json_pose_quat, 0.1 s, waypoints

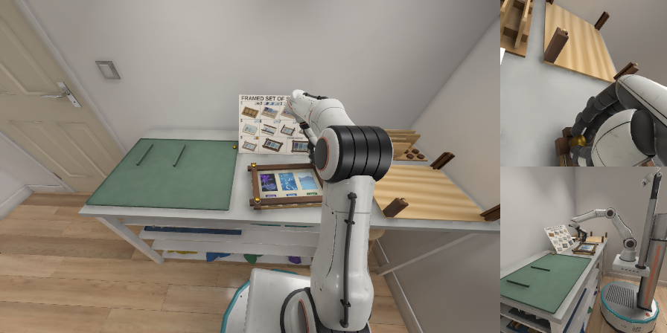R 638 -60 66, 0 -1 -100, -41 -91 1, 11, tips 20 50 176, 34 82 177, 9 83 178, -14 61 79, -31 59 72. Base. Camera 23 168 609, 70 10 -71, 15 -99 0
{"arm": {"position": [0.638, -0.060, 0.066], "rotation": [0.005, 0.978, -0.207, -0.001], "gripper": 0.011, "thumb": [0.020, 0.050, 0.176], "index": [0.034, 0.082, 0.177], "middle": [0.009, 0.083, 0.178], "ring": [-0.014, 0.061, 0.079], "little": [-0.031, 0.059, 0.072]}, "base": [0.000, 0.000, 0.000]}

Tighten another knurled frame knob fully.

{"arm": {"position": [0.639, -0.060, 0.069], "rotation": [0.006, 0.892, -0.452, 0.000], "gripper": 0.000, "thumb": [0.025, 0.072, 0.169], "index": [0.031, 0.073, 0.174], "middle": [0.008, 0.072, 0.173], "little": [-0.030, 0.059, 0.073]}, "base": [0.000, -0.001, 0.000]}
